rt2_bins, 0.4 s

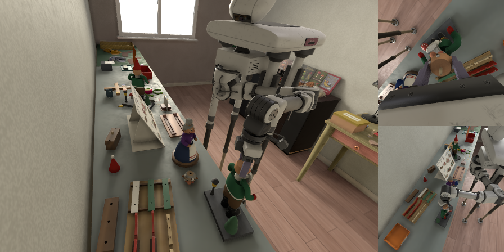R 527 364 267, 1 1 -100, 74 67 1, 51. Base. Camera 985 577 716, -56 -62 -55, -78 62 9

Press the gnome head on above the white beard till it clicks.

0 128 128 121 128 128 128 159 128 128 128
